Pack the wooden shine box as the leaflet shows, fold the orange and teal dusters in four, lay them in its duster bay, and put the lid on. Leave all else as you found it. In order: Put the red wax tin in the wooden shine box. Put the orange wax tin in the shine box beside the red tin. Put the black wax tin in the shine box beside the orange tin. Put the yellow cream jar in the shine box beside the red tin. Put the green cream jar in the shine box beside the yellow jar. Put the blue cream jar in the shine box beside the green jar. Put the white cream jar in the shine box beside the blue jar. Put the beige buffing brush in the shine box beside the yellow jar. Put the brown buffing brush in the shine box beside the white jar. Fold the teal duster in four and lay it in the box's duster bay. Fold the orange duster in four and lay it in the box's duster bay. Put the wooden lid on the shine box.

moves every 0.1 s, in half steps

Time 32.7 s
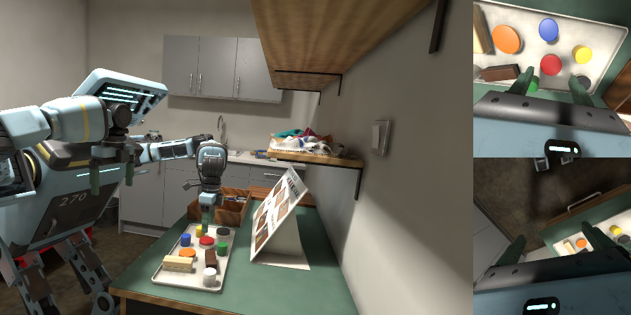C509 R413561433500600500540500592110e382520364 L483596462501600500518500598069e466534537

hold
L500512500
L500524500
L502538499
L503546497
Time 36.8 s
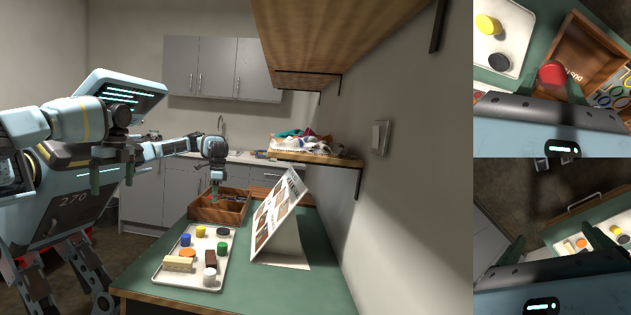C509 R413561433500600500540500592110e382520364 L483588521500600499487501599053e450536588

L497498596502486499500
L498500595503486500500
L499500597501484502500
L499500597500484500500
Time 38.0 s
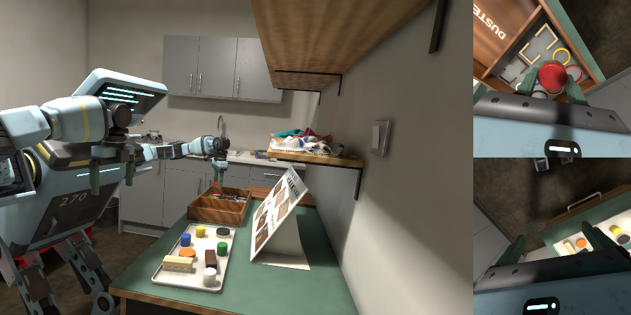C509 R413561433500600500540500592110e382520364 L483588583500600500455500589053e418555617

L498508577501486502500
L498516569e469506513
L497522565e469504513
L498522551
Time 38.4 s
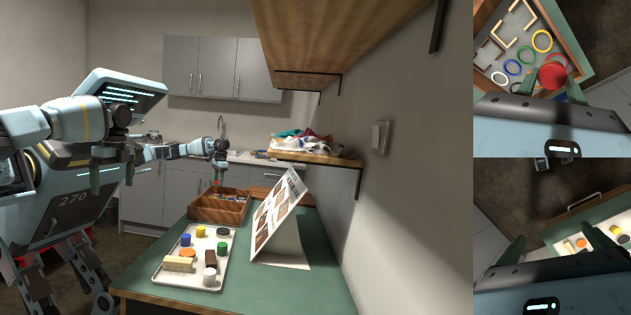C509 R413561433500600500540500592110e382520364 L482592598499600500451500587053e411556619

L500518534
L500510516
hold
hold
hold
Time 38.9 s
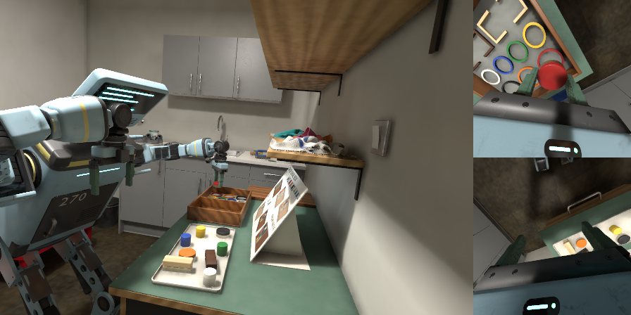C509 R413561433500600500540500592110e382520364 L482594601500600500451500587053e410557620

L499510496
L496522493
L495536494
L496544495
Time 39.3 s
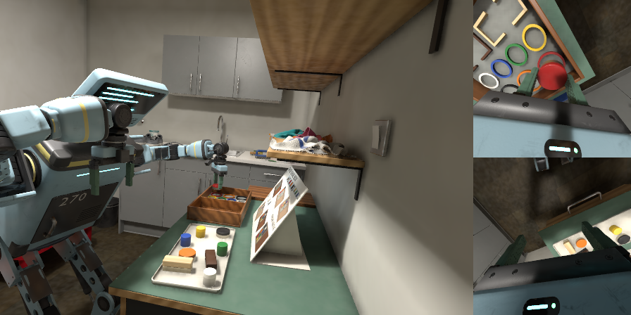C509 R413561433500600500540500592110e382520364 L482599600500600500451500587053e409557620

L499538498
L500522500
L500510500
hold
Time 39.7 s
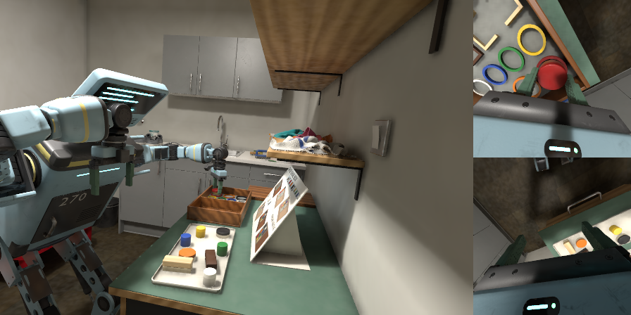C509 R413561433500600500540500592110e382520364 L482604599499600500451500587053e408557620

hold
hold
L500510500
L500518500
L500514500
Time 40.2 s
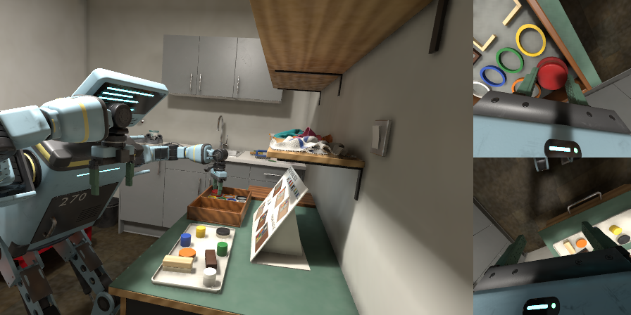C509 R413561433500600500540500592110e382520364 L482606599500600500451500587053e408557620

hold
hold
L500502500500500500510
L500502500500500500505
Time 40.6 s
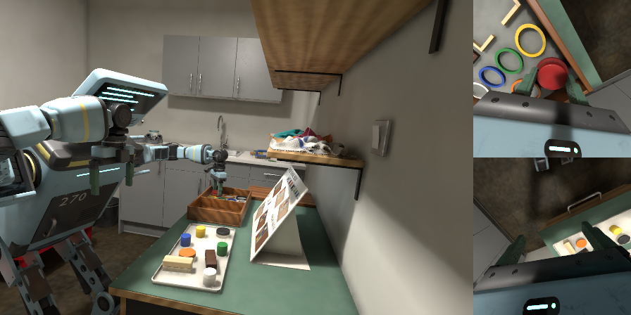C509 R413561433500600500540500592110e382520364 L482607599500600500451500587062e408557620

L500502500
hold
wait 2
L500482500
L502458499
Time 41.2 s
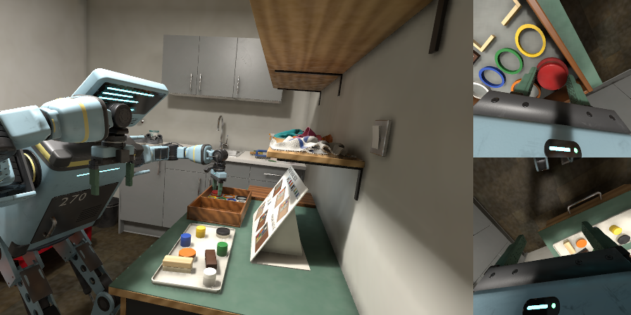C509 R413561433500600500540500592110e382520364 L482606599500600500451500587058e408557620

L501434489
L499422477500498500500
L497438453500494500500
L495464429500492500500
